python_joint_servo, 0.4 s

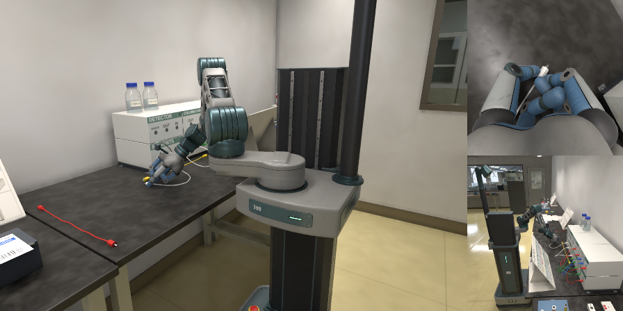R joints 72 61 47 118 -46 9 35, 63 -558 810, 50 -50 -71, -84 -46 -27, 0, tips 0 -26 160, 4 0 151, 0 -13 138, 23 0 98. Torso joints 576. Base. Camera 811 331 1250, -80 -53 -29, -55 84 -2
arm.servo_j([1.258, 1.061, 0.819, 2.056, -0.795, 0.166, 0.609])
arm.gripper.move(0.000)
arm.move_thumb(0.000, -0.026, 0.160)
arm.move_index(0.004, 0.000, 0.151)
arm.move_middle(0.000, -0.013, 0.138)
arm.move_ring(0.023, 0.000, 0.098)
torso.move(0.576)
base.move(0.000, 0.000, 0.000)

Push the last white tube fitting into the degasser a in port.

arm.servo_j([1.259, 1.077, 0.735, 2.088, -0.803, 0.200, 0.647])
arm.move_thumb(0.000, 0.003, 0.144)
arm.move_index(-0.010, 0.000, 0.141)
arm.move_middle(0.000, -0.006, 0.144)
